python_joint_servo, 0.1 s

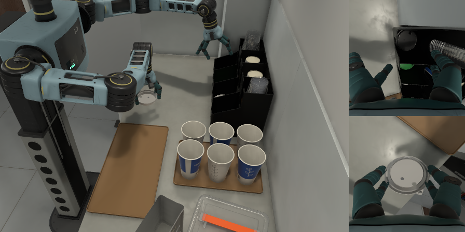R joints 81 -1 -96 94 -100 83 65, 341 106 89, 0 2 -100, -86 -51 0, 80, tips 19 -49 132, 19 48 131, -19 49 131, -19 -49 131. L joints 81 51 -76 71 -103 79 19, 626 359 177, 29 0 -96, 96 -1 29, 112, tips 18 56 131, 19 -92 115, -19 -40 131, -19 63 131. Torso joints 804. Base. Camera 591 -845 855, -10 74 -67, 99 13 0
right.servo_j([1.407, -0.018, -1.683, 1.632, -1.743, 1.456, 1.127])
right.gripper.move(0.080)
right.move_thumb(0.019, -0.049, 0.132)
right.move_index(0.019, 0.048, 0.131)
right.move_middle(-0.019, 0.049, 0.131)
right.move_ring(-0.019, -0.049, 0.131)
left.servo_j([1.417, 0.888, -1.331, 1.246, -1.804, 1.375, 0.339])
left.gripper.move(0.112)
left.move_thumb(0.018, 0.056, 0.131)
left.move_index(0.019, -0.092, 0.115)
left.move_middle(-0.019, -0.040, 0.131)
left.move_ring(-0.019, 0.063, 0.131)
torso.move(0.804)
base.move(0.000, 0.000, 0.000)

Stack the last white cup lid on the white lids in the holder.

right.servo_j([1.366, 0.191, -1.594, 1.797, -1.779, 1.320, 1.366])
right.gripper.move(0.066)
right.move_thumb(0.019, -0.045, 0.132)
right.move_index(0.019, 0.039, 0.132)
right.move_middle(-0.019, 0.040, 0.132)
right.move_ring(-0.019, -0.039, 0.132)
left.servo_j([1.387, 1.058, -1.299, 1.514, -1.751, 1.380, 0.434])
left.move_thumb(0.019, 0.056, 0.130)
left.move_ring(-0.019, 0.064, 0.131)
